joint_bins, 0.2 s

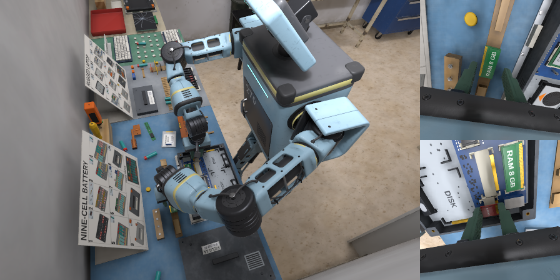R joints 94 12 -112 108 -105 70 9, 325 -11 69, 0 0 -100, 100 1 0, 29. L joints 99 28 -120 89 88 -58 -28, 474 169 49, 0 -1 -100, -100 -1 0, 46. Torso joints 503. Base. Camera 475 556 988, -21 -55 -81, -96 29 5

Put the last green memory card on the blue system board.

127 127 128 127 127 128 129 42 128 128 128 128 128 128 128 106 128 128 128 128
